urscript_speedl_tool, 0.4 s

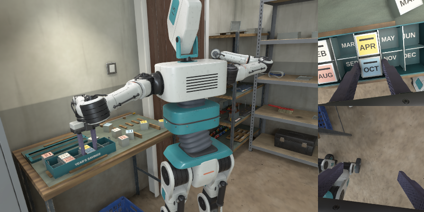R 361 347 1387, 0 100 0, 93 0 37, 128. L -381 503 942, 1 100 0, 70 0 71, 52. Base. Camera 566, -2 29 96, 100 6 0

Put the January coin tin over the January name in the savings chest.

speedl(in_tool([0.000, 0.000, 0.000, 0.00, 0.00, 0.00]), a=5) # right
rq_move(0) # right
speedl(in_tool([0.021, 0.042, -0.070, 0.00, 0.00, 0.00]), a=5) # left
rq_move(151) # left
set_base([0.000, 0.000, 0.000])
